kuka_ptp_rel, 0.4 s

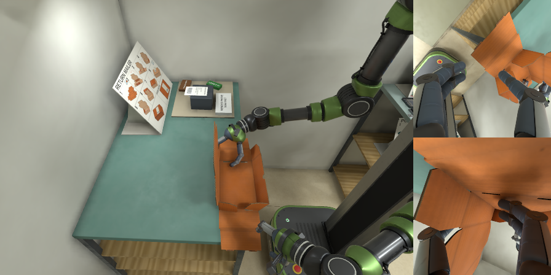R joints 4 -5 81 90 -28 140, 560 -92 894, 39 77 -51, -92 28 -28, 58, tips 0 -38 145, 12 36 146, -12 37 146. L joints 30 -13 107 67 -83 102, 433 238 929, 25 -39 -88, 62 -64 46, 59, tips 0 39 146, 12 -37 146, -12 -37 146. Torso joints 739. Base. Camera 590 497 1646, 5 -69 -73, -100 -5 -2

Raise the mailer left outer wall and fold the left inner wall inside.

R: GRIP(73.0)
R: SET_thumb({thumb_x 0.0, thumb_y -0.7, thumb_z 1.1})
R: SET_index({index_x 0.0, index_y 1.0, index_z 0.0})
L: PTP_REL {A1 9.39, A2 3.99, A3 -14.27, A4 5.52, A5 -3.90, A6 1.38}
L: GRIP(58.9)
